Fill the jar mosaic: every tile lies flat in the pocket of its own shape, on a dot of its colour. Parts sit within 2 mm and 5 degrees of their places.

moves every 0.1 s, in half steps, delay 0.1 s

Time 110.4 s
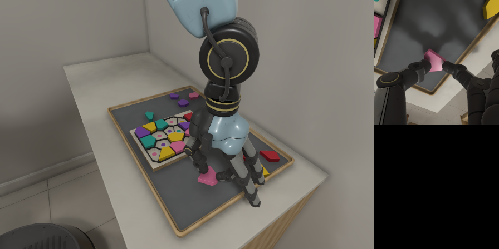C539 R519596328500600500586500450020t500478676i530604672m500521678r470608670e446437340

R455490601500522500500i500496502r500494503
R452494606499524502500i500496502r500494503
R451498607500524503500r500494503e451500578
R451500607502522501500
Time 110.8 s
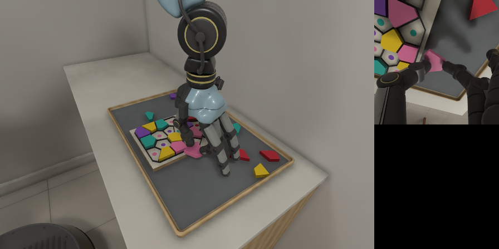C539 R510594348500600500577500436020t500478676i530597675m500521678r470601673e437434354

R452500606500522500500r500495502
R452500606500522500500
R453500604500522500500
R459504591500520500500
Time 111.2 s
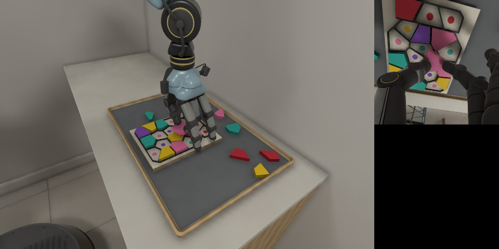C539 R500594371500600500565500424020t500478676i530595676m500521678r470595676e426435369

R467508574500518500500
R477512550502512501500
R486510530502506501500
R493508513
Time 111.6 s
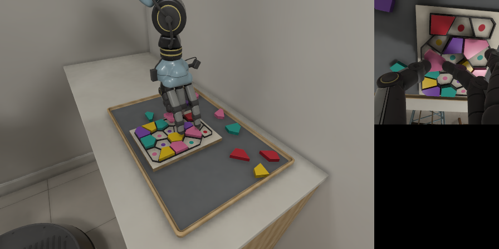C539 R492595387500600500554500416020t500478676i530595676m500521678r470595676e418437379

R499506504
R500504500
hold
R501500498500502500500
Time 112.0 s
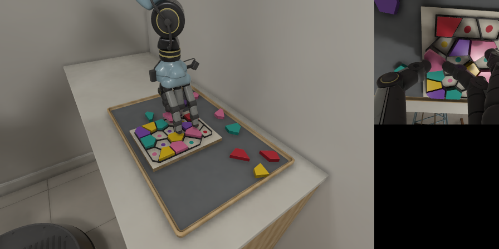C539 R492597389500600500554500416020t500478676i530595676m500521678r470595676e418438380

hold
hold
R500508497t500513495i500499500m500480492
R498516496t500511496m500483493
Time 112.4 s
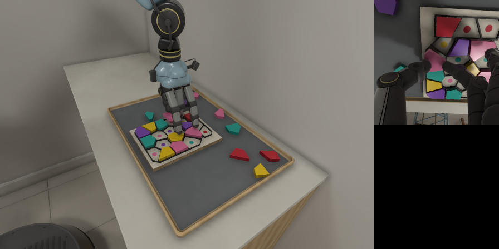C539 R492597389500600500553500415020t500478676i530595676m500521678r470595676e418438380

R500520497t500510496m500484494
R500516500t500509497m500486495
R500512500m500487495
R500508500t500508497
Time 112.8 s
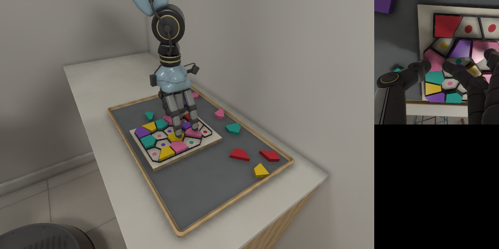C539 R492600388500600500553500415020t500477676i530594676m500521678r470595676e420441381

R500506500m500488496
hold
Rt500507497
Rm500489496
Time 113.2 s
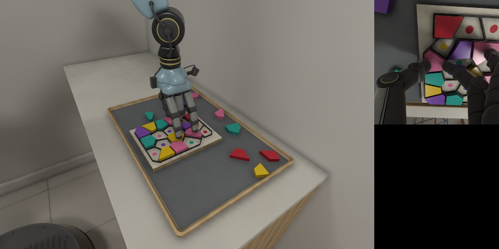C539 R492602388500600500553500415020t500477676i530594676m500521678r470595676e420441381

hold
Rt500507498
Ri500501500
R500500500t500503499i500508496m500494498r500508496
R500496500t500497499i500519489m500502499r500520489
R499490502500498500500t500492500i500524485m500508500r500520488
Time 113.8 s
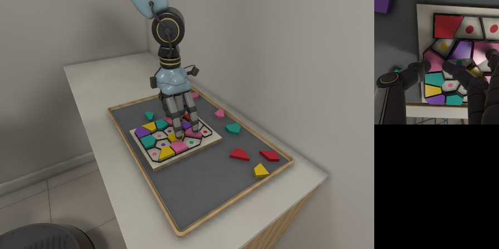C539 R492601388500600500553500415020t500477676i530599674m500520678r470599674e420441381

R500482507500494500500t500491500i500517489m500510500r500516489
R500478524500478500500t500494501i500512491m500507501r500514489
R501478547500460500500t500497500i500507494
R500484576500444500500
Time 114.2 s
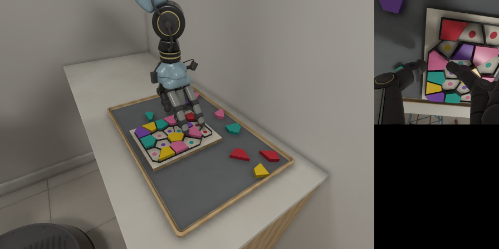C539 R492598392500600500562500422036t500469676i530621660m500529678r470622659e419439380

R500490596500432500500
R500496603500426500500e495522521
R502498604501424498500
R501500606501424498500
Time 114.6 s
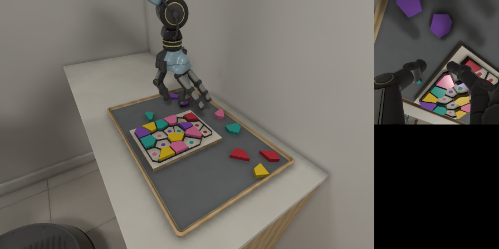C539 R492596412500600500592500462037t500469676i530624657m500529678r470625657e418442383

R500500600500426500500
R501504589500434500500
R501506572503446500500
R500510549503462500500
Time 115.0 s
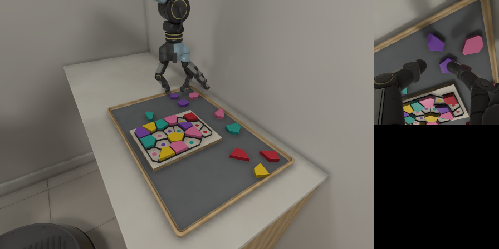C539 R492597432500600499599500513038t500469676i530624657m500529678r470625657e419448387

R500510527503478500500
R501510513500490500500
R500506503
R500504500
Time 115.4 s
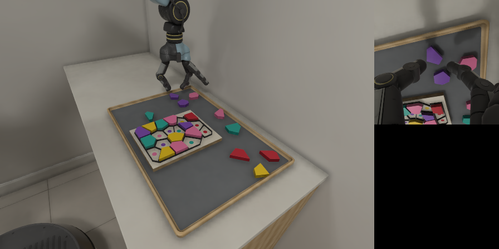C539 R492599438500600499596500528038t500469676i530624657m500529678r470625657e421452389

hold
hold
hold
R501510498501502498500t500503500m500496500
R501522498t500505500m500494500
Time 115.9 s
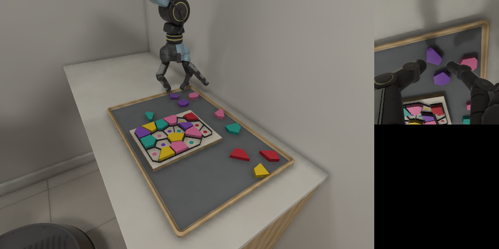C539 R492599438500600500596500528037t500469676i530624657m500529678r470625657e421453389

R500530500500502500500
R500526500t500504500m500494500
R500518500t500504500m500494500
R501508498t500504500m500494500
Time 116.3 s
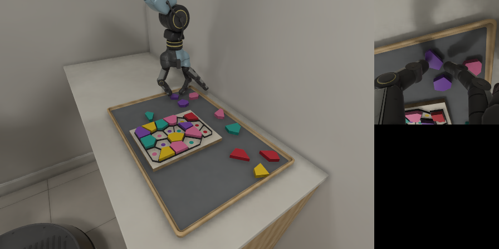C539 R492605438500600500596500527025t500474676i530624657m500522678r470625657e422456390

Rt500504501m500494500
R500502500t500504501m500494500
R500502500t500505500m500494500
Rt500506500m500494500
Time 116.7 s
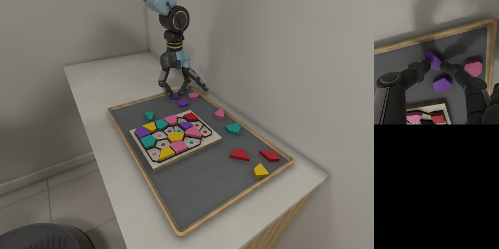C539 R493605438500600500596500526015t500478676i530624657m500516679r470625657e423457390

Rt500503499m500499499
Rt500506498i500498502m500491496r500498502
Rt500511495i500493506m500483492r500493506
Rt500514494i500493506m500477490
Ri500492506r500492506
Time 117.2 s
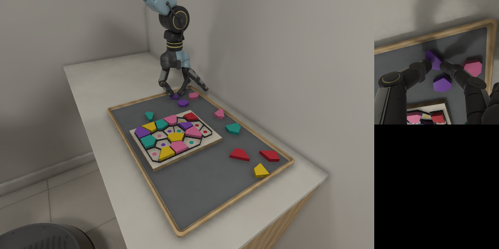C539 R493605438500600500596500527014t500479676i530622659m500516679r470623659e423457390

R500498500i500492506r500492506
R498492499i500492506r500492506
R501480496500502500500i500492505r500492505
R500470490500504500500i500492505r500492505
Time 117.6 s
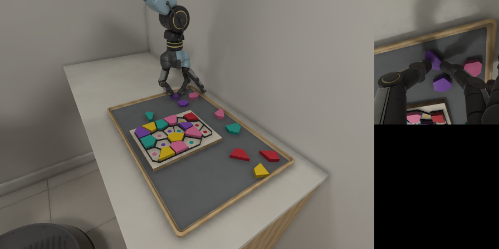C539 R493605438500600500596500527014t500479676i530612667m500516679r470613667e422456390

R500464480502510501500i500492505r500492505
R499464467500518500500i500492505r500492505
R499468446500528500500i500493504r500492504
R497476424499536502500
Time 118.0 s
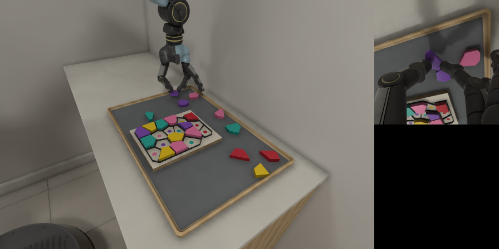C539 R493598434501600500598499519014t500479676i530602673m500516679r470603673e421450387

R500484400499542502500
R500490387500546500500r500496501e495458469
R497496380500546500500e498462469
R496498382499546502500
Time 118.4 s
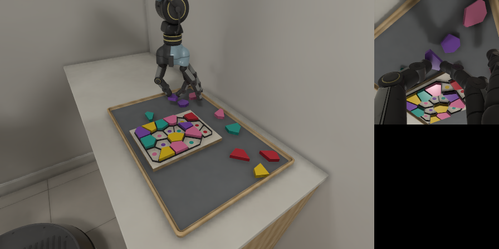C539 R492594414501600500599499489014t500479676i530598675m500516679r470596675e419440381

R499500381499548502500
R499502384499546502500
R499504398500542500500
R498508417500536500500
